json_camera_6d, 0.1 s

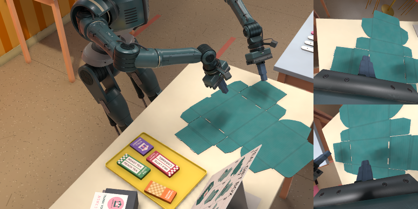R 273 -59 1561, 45 61 66, -59 75 -29, 0. L 462 -114 1671, 27 96 11, -83 29 -47, 0. Base. Camera 1179, -3 -74 -68
{"right": {"position": [0.273, -0.059, 1.561], "rotation": [0.668, 0.259, -0.698, -0.592, 0.753, -0.288], "gripper": 0.000}, "left": {"position": [0.462, -0.114, 1.671], "rotation": [0.483, -0.034, -0.875, -0.833, 0.290, -0.471], "gripper": 0.000}, "base": [0.000, 0.000, 0.000]}

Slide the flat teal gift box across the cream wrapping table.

{"right": {"position": [0.317, -0.038, 1.578], "rotation": [0.626, 0.245, -0.741, -0.578, 0.783, -0.229], "gripper": 0.000}, "left": {"position": [0.467, -0.103, 1.673], "rotation": [0.463, -0.063, -0.884, -0.841, 0.283, -0.461], "gripper": 0.000}, "base": [0.000, 0.000, 0.000]}
